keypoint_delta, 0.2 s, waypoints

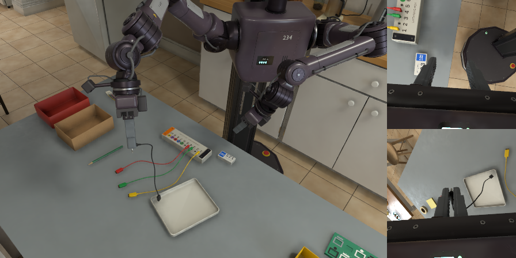R -135 535 536, 8 87 -49, -14 50 86, 7. L 195 719 821, -40 87 30, 60 0 80, 52. Camera 832, 2 67 74, 100 -3 0

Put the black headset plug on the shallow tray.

R500500500499502505501496495 L501499501500499500500500501
